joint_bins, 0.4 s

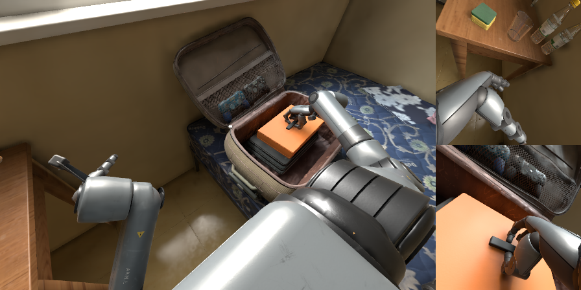R joints -19 56 29 78 75 -57 -29, 368 -718 145, 0 0 -100, 99 -13 0, 9, tips 16 28 107, 25 61 109, 6 45 63, -14 43 56. L joints 6 2 -46 125 -37 -101 156, 497 60 315, 84 -35 -42, -5 -81 58, 96, tips 17 13 122, 29 -106 123, 6 -107 125, -18 -107 121. Torso joints 472. Base. Head -38 50. Camera 111 -48 722, 51 -40 -77, -62 -79 0

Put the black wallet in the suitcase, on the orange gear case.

120 134 140 141 130 117 138 103 129 115 134 129 143 134 128 128 134 128 126 135 128 128 128 128 128 128 128 255 128 128 128 128 128 128 128 128 128 128 128 128 128 128 128 128 128 128
